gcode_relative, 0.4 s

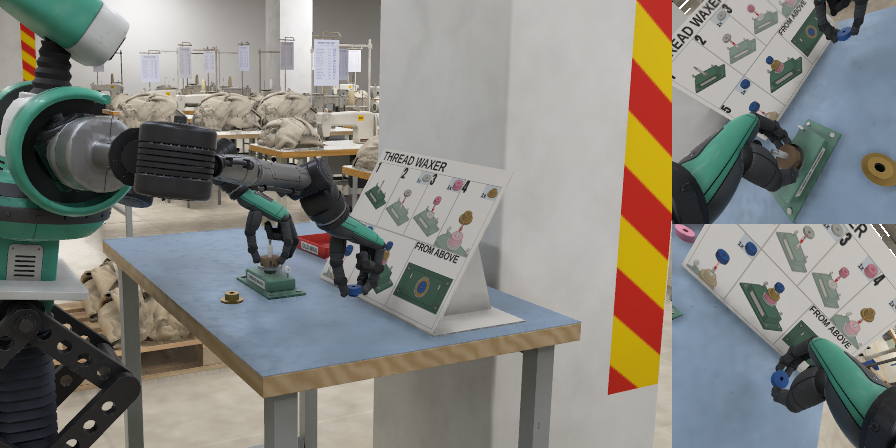R 483 -290 65, 1 0 -100, 99 15 1, 21, tips 15 27 124, 24 64 126, 6 63 125, -10 41 60, -21 40 55. L 445 -11 63, 0 -1 -100, -88 48 0, 34, tips 15 -21 125, 24 -69 126, 6 -70 125, -10 -40 66, -22 -39 60. Base. Camera -177 -1518 438, 45 88 -19, 89 -45 1

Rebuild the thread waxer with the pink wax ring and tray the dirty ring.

T1 G91 G1 X0.0 Y0.0 Z0.0 A0.0 B0.0 C0.0 S5.8
T2 G91 G1 X-0.1 Y0.0 Z16.0 A0.0 B0.0 C0.0 S16.6
T2 M100 (thumb) 0.9 -9.0 -2.2
T2 M100 (index) 0.0 5.1 -2.0
T2 M100 (middle) 0.0 5.7 -1.4
T2 M100 (ring) 0.0 0.0 -5.4
T2 M100 (little) 1.4 0.7 -4.6
